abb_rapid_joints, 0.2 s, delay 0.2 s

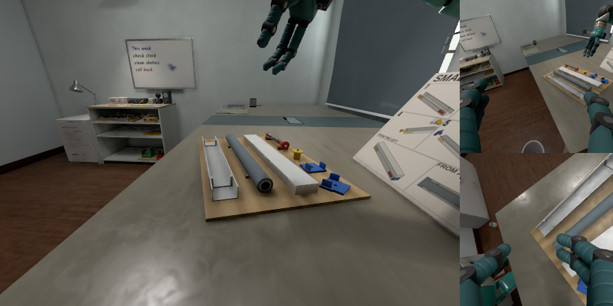R joints 61 78 -5 102 -69 97 -80, 476 -282 288, 11 54 -83, 54 -74 -41, 62, tips 0 -44 146, 12 35 147, -12 35 147. L joints 26 73 54 135 -73 68 -95, 389 255 453, 69 -67 -27, -73 -64 -25, 126, tips 0 75 145, 12 -74 147, -12 -74 147. Torso joints 413. Base. Head -28 21. Camera 182 -43 232, 83 -43 -36, -46 -89 0
T_ROB_R: MoveAbsJ [61.1,77.8,-4.7,101.8,-68.6,96.8,-79.7], vmax, fine, tool0;
T_ROB_R: g_MoveTo 62.1;
T_ROB_R: Set_thumb [0.0,-43.9,145.6];
T_ROB_R: Set_index [11.5,35.3,146.6];
T_ROB_R: Set_middle [-11.5,35.3,146.6];
T_ROB_L: MoveAbsJ [26.3,73.1,54.0,135.3,-73.0,68.1,-94.5], vmax, fine, tool0;
T_ROB_L: g_MoveTo 126.1;
T_ROB_L: Set_thumb [0.0,75.1,145.4];
T_ROB_L: Set_index [11.5,-74.1,146.5];
T_ROB_L: Set_middle [-11.5,-74.1,146.5];
Set_torso [413.1];
Set_base [0.0,0.0,0.0];
Set_head [-27.5,21.2];

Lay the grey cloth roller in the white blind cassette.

T_ROB_R: MoveAbsJ [72.7,70.2,-25.4,91.4,-86.7,99.0,-64.1], vmax, fine, tool0;
T_ROB_R: g_MoveTo 35.1;
T_ROB_R: Set_thumb [0.0,-30.6,144.1];
T_ROB_R: Set_index [11.5,25.6,145.1];
T_ROB_R: Set_middle [-11.5,25.6,145.1];
T_ROB_L: MoveAbsJ [26.3,73.1,53.9,135.2,-72.9,68.1,-94.6], vmax, fine, tool0;
Set_base [-0.2,0.2,0.0];
Set_head [-27.4,21.1];
